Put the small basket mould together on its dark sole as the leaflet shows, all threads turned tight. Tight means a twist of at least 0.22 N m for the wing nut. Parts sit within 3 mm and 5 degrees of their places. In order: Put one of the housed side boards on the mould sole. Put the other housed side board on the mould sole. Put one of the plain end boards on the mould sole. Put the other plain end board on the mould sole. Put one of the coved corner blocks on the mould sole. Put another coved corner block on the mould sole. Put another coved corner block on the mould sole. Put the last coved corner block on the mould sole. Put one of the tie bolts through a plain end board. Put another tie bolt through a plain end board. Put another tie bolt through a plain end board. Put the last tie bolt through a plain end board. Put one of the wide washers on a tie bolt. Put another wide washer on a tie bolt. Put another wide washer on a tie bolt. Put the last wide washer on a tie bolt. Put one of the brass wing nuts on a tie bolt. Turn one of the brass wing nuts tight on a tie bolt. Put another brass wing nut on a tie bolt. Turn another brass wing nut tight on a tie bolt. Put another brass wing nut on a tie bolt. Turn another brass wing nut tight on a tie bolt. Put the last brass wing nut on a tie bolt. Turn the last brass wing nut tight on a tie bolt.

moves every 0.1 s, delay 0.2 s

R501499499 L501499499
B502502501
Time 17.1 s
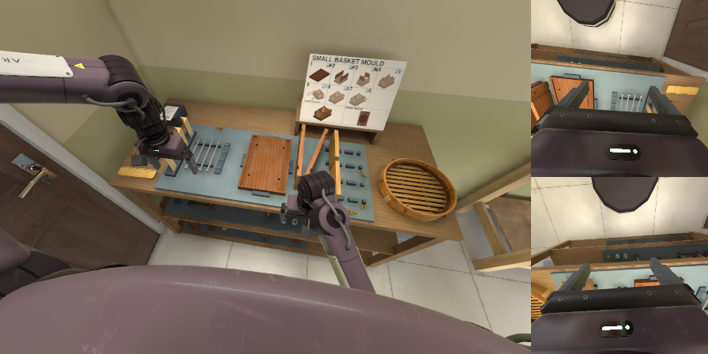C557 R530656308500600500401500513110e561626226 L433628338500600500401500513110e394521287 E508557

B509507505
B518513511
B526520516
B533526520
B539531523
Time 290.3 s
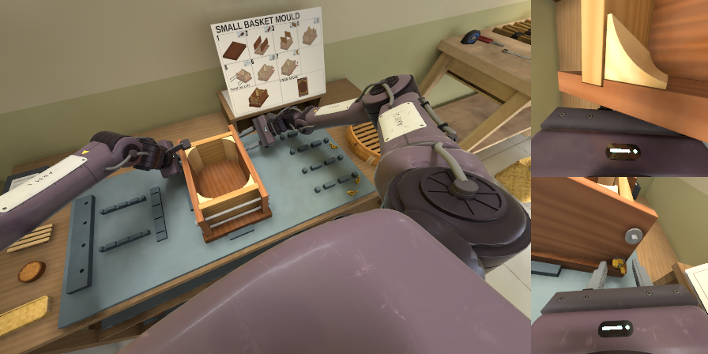C556 R476644384411541480461457581034e567566338 L426646362503584555536550421016e403565255 E465556

R500499498497502499500
R500499498480510495500
R500500499461518491500
R499499499453522490500
R500499499452523490500
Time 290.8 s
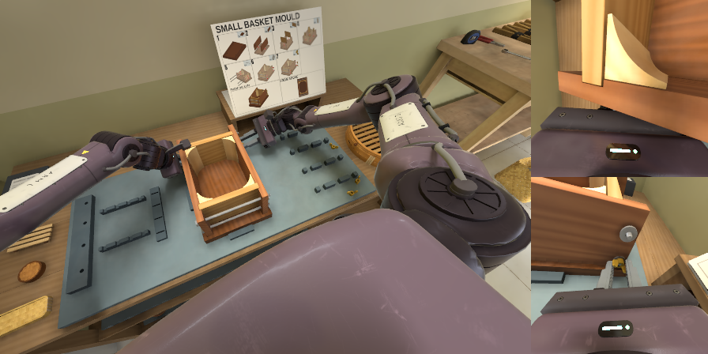C556 R476645384411541480472486595022e568567337 L426646362503584555536550421016e403565255 E465556

R500499499452522489500
R501499498452522489500
R500498498452522489500
R500498498452522490500
R500499499452523490500
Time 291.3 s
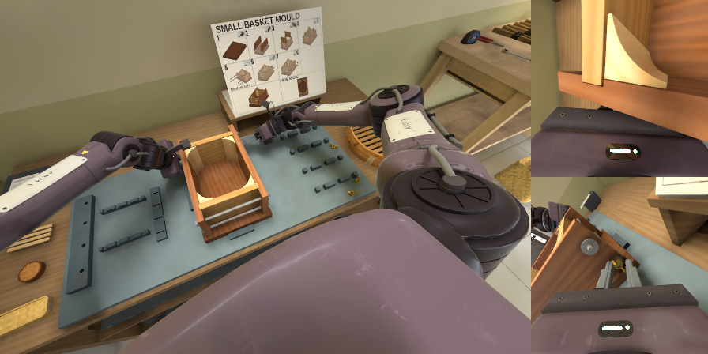C556 R476645384411541479517570569022e571570336 L426646362503584554536550421016e403565255 E465556

R500499499452523489500
R500499498451522489500
R499499498451523489500e495506500
R499499498454525487500
R499499498455526485500
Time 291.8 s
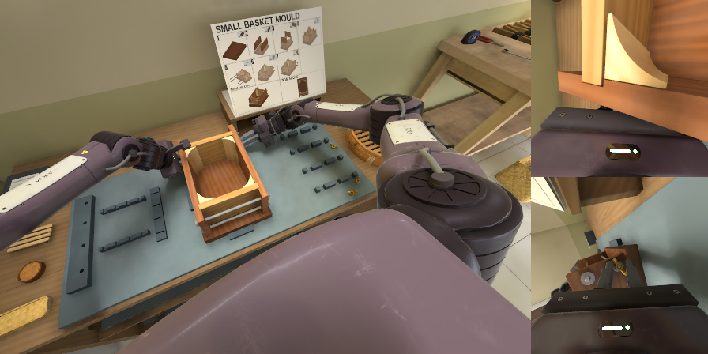C556 R476645384411541480546585475022e571574334 L426646362503584554536550421016e403565255 E465556

R499499498455527485500
R499499498461524488500
R499498498494504498500
R500498499529483508524
R502498500544473514500
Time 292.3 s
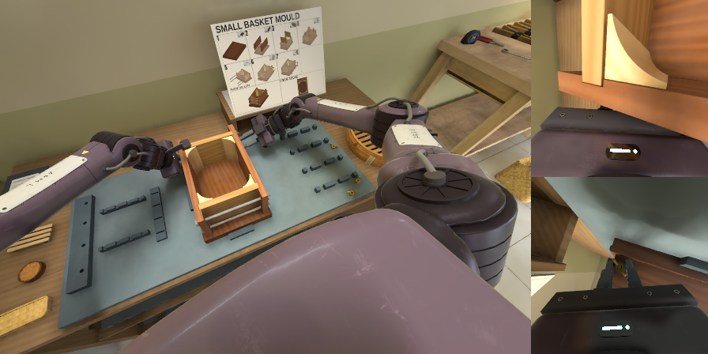C556 R476645384414548484539543418022e573576333 L426646362503584555536550421016e403565255 E465556

R504498500547472516500
R503498499548474514500
R503498499549476512500
R501498499550476511500
R500499498550477511500
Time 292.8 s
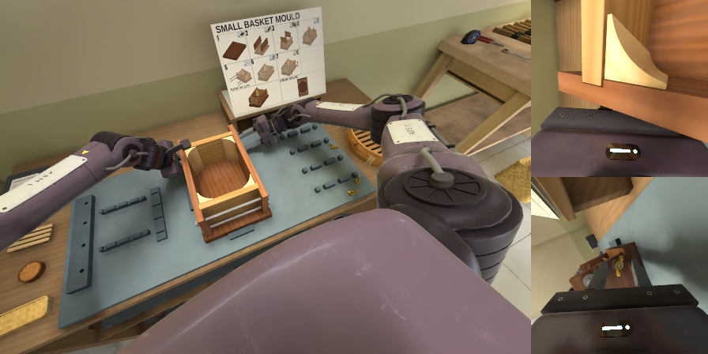C556 R477644385411541480541591505046e572573335 L426646362503584555536550421016e403565255 E465556

R500499498550477511500
R500499499550477511500
R499498499550477511500
R498499498550477511500
R497499497550477511500
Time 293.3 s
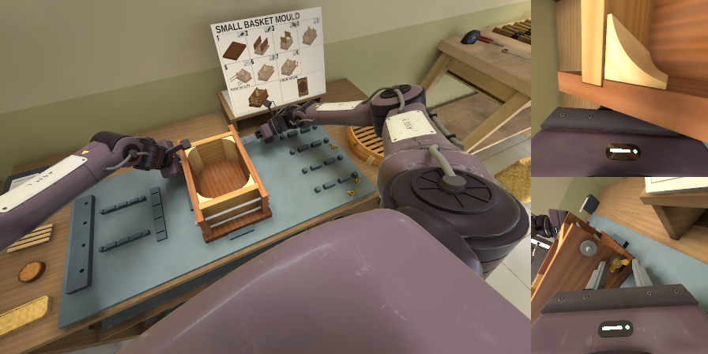C556 R477644385411541480502547588046e571569336 L426646362503584555536550421016e403565255 E465556

R497499497550477511500
R498499498549477511500
R499499498546478510476
R500499498529486506500
hold
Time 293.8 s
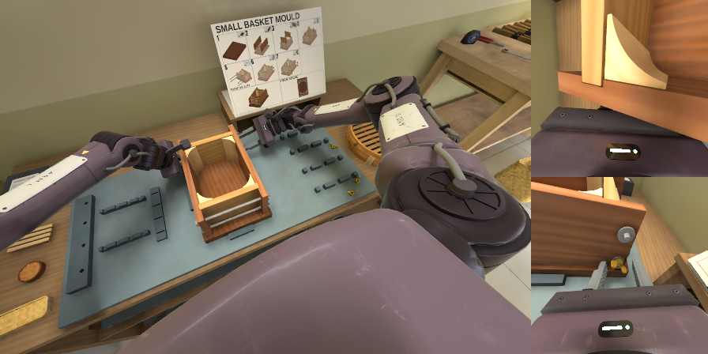C556 R476644384411541479461456581046e567566338 L426646362503584555536550421016e403565255 E465556

R500499498501500501500
hold
hold
R499499498496502499500
R499500499479510495500
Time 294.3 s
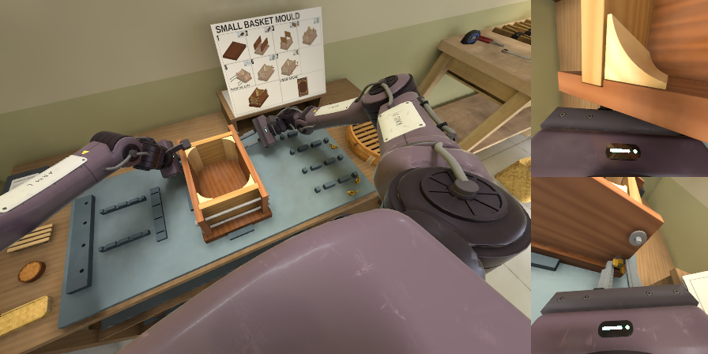C556 R476644384411541480459448575022e567566338 L426646362503584555536550421016e403565255 E465556

R500500499460518491500
R500499499452522489500
R500499499450523489500
R500498499450523489500
R501498498450523489500
